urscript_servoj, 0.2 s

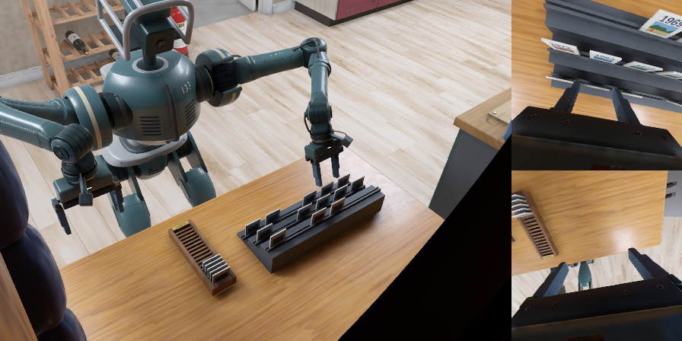R joints -19 127 34 105 -54 89 -148, 394 -326 1006, 0 0 -100, 0 -100 0, 110. L joints 121 72 -123 116 -98 68 -136, 463 342 845, 35 1 -94, 1 -100 -1, 59. Torso joints 252. Base. Camera 1162 -457 1772, -60 45 -66, 58 82 3
servoj([-0.3377, 2.2140, 0.5847, 1.8333, -0.9484, 1.5591, -2.5856]) # right
rq_move(0) # right
servoj([2.1043, 1.2584, -2.1420, 2.0178, -1.7056, 1.1942, -2.3652]) # left
rq_move(118) # left
set_torso([0.252])
set_base([0.000, 0.000, 0.0000])

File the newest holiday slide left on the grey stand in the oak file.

servoj([2.0561, 1.2567, -2.1574, 2.0194, -1.7499, 1.1477, -2.3447]) # left
